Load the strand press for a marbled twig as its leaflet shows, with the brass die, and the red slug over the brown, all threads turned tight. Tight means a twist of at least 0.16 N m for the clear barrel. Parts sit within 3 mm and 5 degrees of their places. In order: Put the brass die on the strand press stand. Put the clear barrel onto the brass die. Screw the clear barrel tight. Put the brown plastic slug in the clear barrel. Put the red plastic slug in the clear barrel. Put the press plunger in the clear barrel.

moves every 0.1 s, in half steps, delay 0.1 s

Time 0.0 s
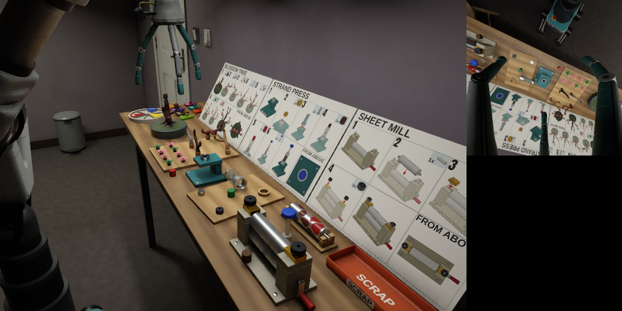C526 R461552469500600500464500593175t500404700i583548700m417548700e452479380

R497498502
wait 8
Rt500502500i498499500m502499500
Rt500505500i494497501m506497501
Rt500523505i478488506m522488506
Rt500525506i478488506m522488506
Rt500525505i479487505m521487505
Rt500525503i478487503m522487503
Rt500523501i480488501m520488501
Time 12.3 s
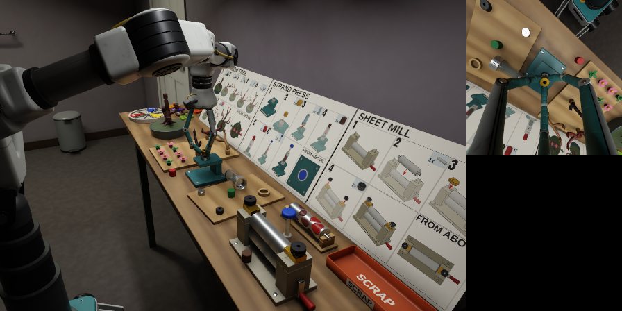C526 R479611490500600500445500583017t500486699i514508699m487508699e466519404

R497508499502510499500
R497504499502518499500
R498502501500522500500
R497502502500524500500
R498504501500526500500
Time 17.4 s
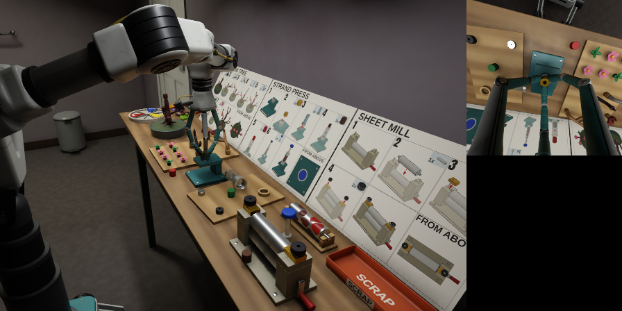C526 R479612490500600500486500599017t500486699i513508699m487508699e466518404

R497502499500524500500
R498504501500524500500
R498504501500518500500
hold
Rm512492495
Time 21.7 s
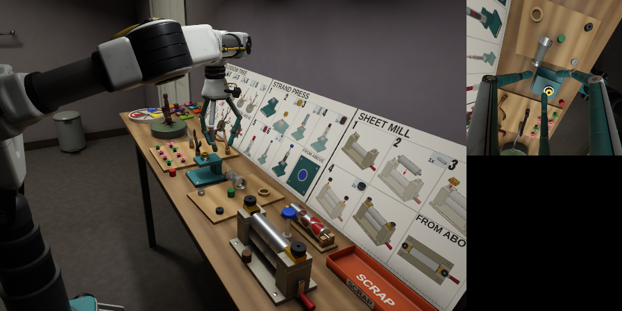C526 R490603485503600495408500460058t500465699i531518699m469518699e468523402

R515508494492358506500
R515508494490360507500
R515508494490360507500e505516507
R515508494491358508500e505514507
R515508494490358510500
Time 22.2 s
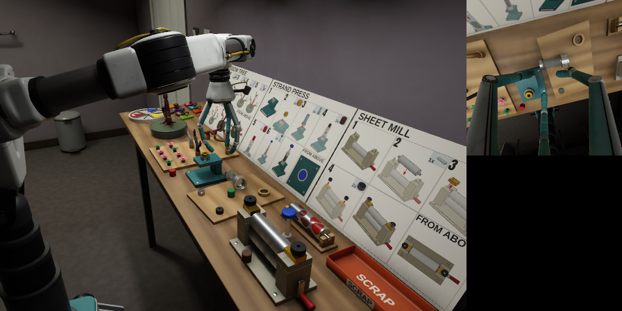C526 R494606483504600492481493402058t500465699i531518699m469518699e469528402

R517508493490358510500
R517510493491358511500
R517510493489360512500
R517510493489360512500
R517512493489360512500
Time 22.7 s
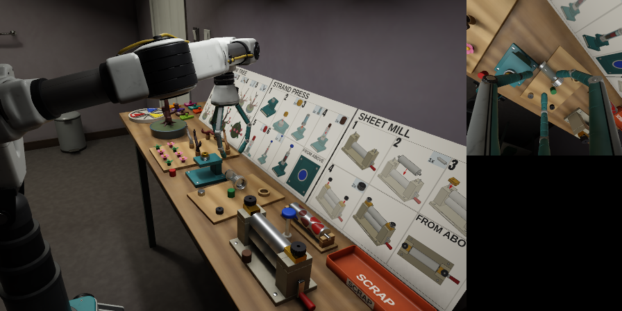C526 R498608482505599490570490430058t500465699i531518699m469518699e469531403

R519514492487358513500
R519518492487360513500
R519522492487364513500e503516508
R514528495491396511500e503516508
R506530498493436507500
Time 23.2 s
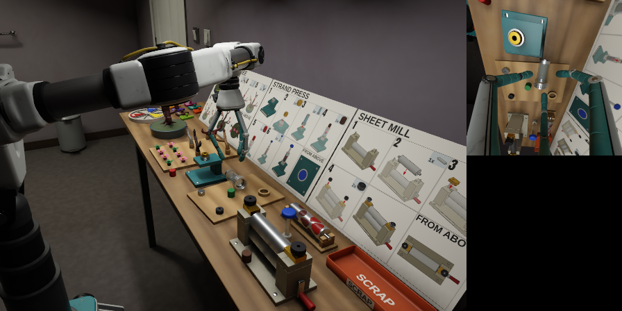C526 R502611480506599488598496517058t500465699i531518699m469518699e470534404

R502524499498470504500
hold
R498504501500496500500
hold
hold
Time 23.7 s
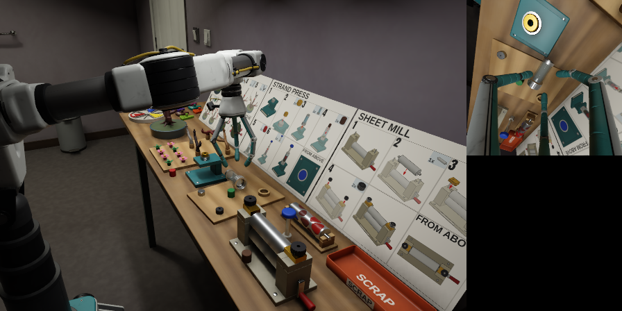C526 R503616479506599487590500545058t500465699i531518699m469518699e470536404

hold
R497504499496502498500
R497514502493504497500
R495534503488506494500
R495554506482508491500
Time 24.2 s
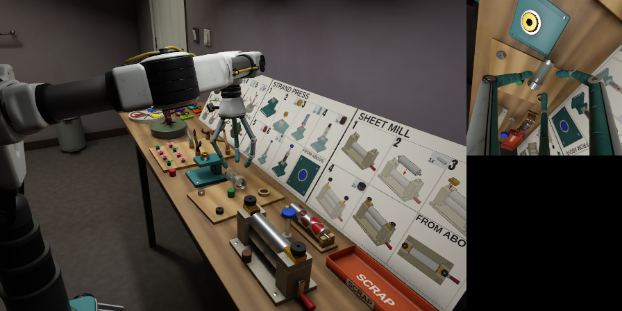C526 R504617479507599485590500544058t500465699i531518699m469518699e470536405

R496560505484508491500
R495556503
R498538501
R497524499
R497512499
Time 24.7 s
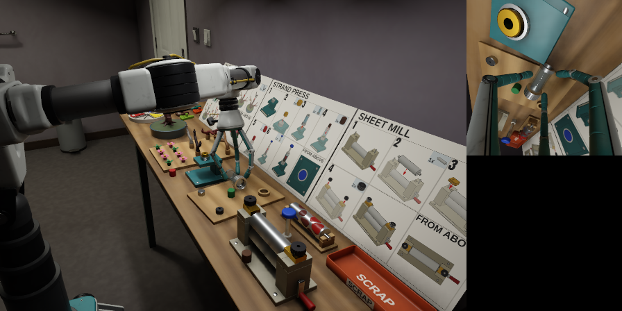C526 R503627479510597477592500540058t500465699i531518699m469518699e470540412

hold
hold
hold
Rt500507501i493496501m507496501
hold
Rt500507501i493496501m507496501
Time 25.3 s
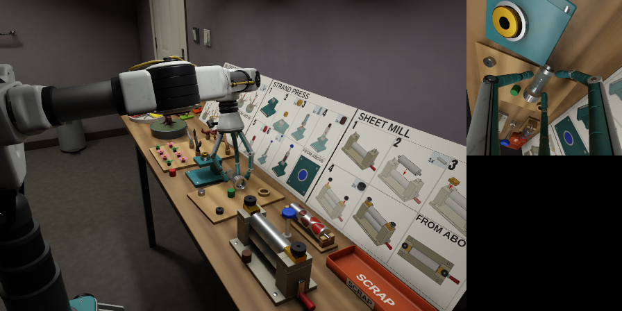C526 R503629479511597477592499540051t500469700i528516700m472516700e470541412

Rt500509500i492495500m508495500
Rt500510499i493496499m507496499
Rt500511498i493495499m507496499
Rt500509498i491493498m509493498
Ri491491497m509491497
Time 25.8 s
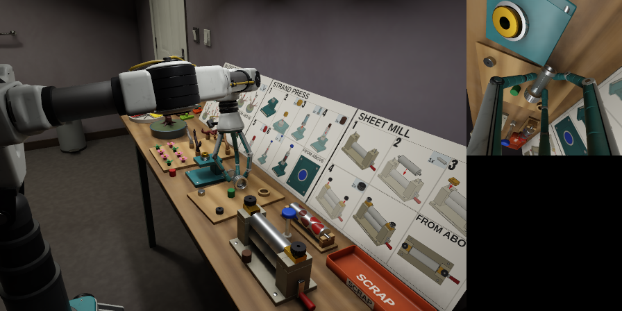C526 R503629479510597477592499540037t500475700i520514700m479514700e470541412

Ri491489497m509489497
Ri491488496m509488496
Ri492487496m508487496
Rm508487496
hold
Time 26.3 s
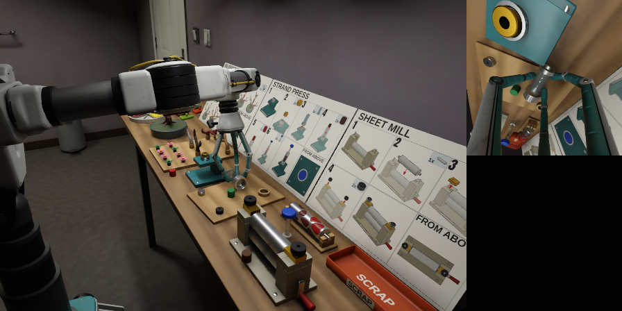C526 R504628479511597477592499540034t500472701i518508699m481510699e470541412

hold
R497484502
R494468502503500501500
R488434501515504497500
R480410499530510491500
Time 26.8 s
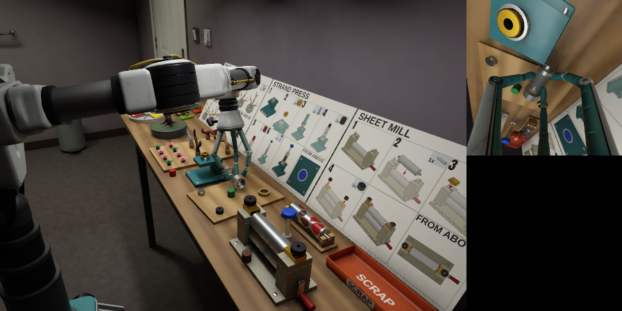C526 R503625480511597479592499540031t500471701i516506698m482508699e470539410

R473404496556518486500
R467416494576526484500
R463432492592530485500
R458444492600530490500e474540282
R455452495603528497500e458560286
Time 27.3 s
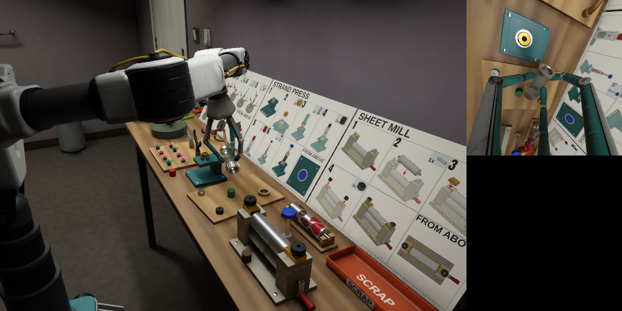C526 R499610482521595524595474517031t500471701i515506698m482508699e470537376

R454458497603526502500
R452464501605522508500
R452470504604518511500
R450472505605514515500
R447474507605510518500e426594393
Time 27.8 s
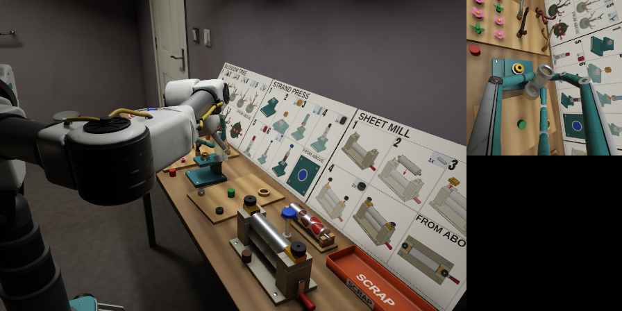C526 R491602485526563573596477486031t500471701i515506698m482508699e461549347

R452480508589506516500e445570431
R456490511572504513500e473520465
R459498511557500512500e489508488
R466508511539500507500e498508497
R471518510e501516504
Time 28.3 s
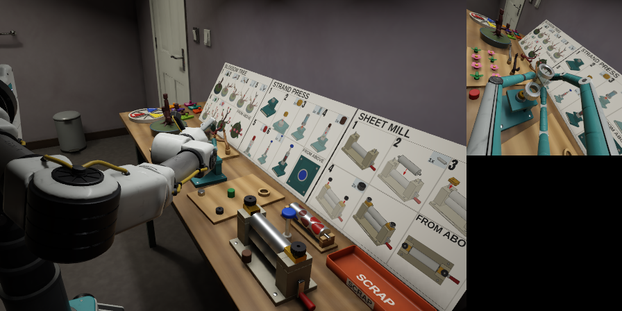C526 R484596487525520595597497475031t500471701i515506698m482508699e451560334

R481518508
hold
hold
hold
hold
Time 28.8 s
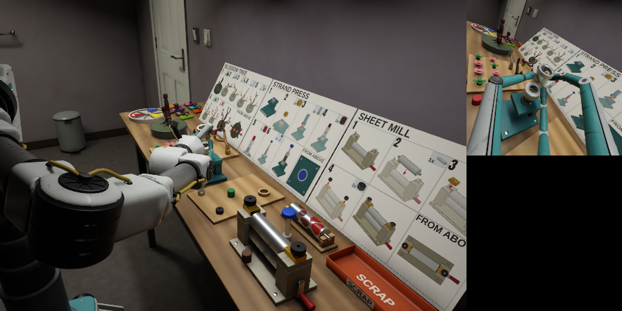C526 R481598488523514596597500476031t500471701i515506698m482508699e451563334

hold
hold
R493498505
R492498506
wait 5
R495502503494500499500
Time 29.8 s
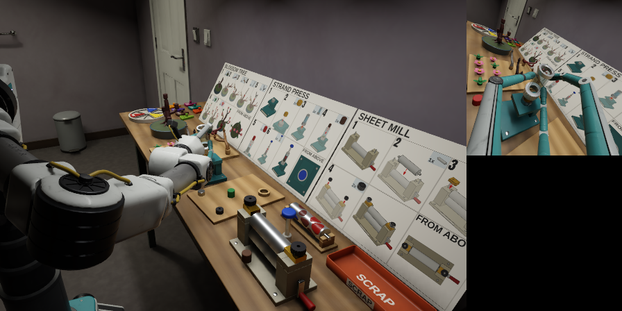C526 R481598488523514596597500476031t500471701i515506698m482508699e451564334

R493506505493500500500
R495510506
R493512505
R495512503
R495510503
